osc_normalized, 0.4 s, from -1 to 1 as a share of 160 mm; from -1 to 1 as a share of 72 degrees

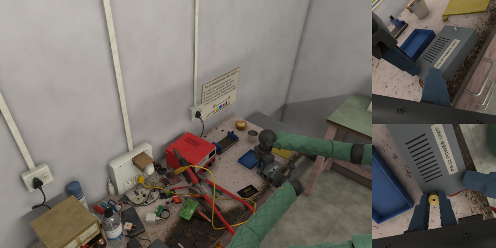R 764 -6 50, 0 0 -100, -100 9 0, 17. L 701 -20 49, 79 -37 -48, -61 -50 -62, 0. Base. Camera 133 910 1095, 67 -45 -59, -56 -83 0

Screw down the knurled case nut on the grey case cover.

[0.001, 0.002, 0.000, 0.002, -0.001, 0.001, 0.39, 0.000, 0.000, 0.000, 0.000, 0.000, 0.000, 0.99, 0.000, 0.000, 0.000]
